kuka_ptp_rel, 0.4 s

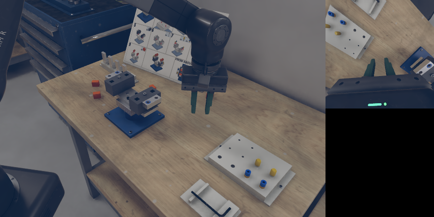R joints 46 47 76 0 57 129, 397 -446 939, 0 1 -100, -7 100 1, 26. Torso joints 494. Base. Camera -166 -437 1386, 77 13 -63, 16 -99 -1

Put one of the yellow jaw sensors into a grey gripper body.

PTP_REL {A1 8.09, A2 7.03, A3 -9.27, A4 0.28, A5 2.40, A6 -9.83}
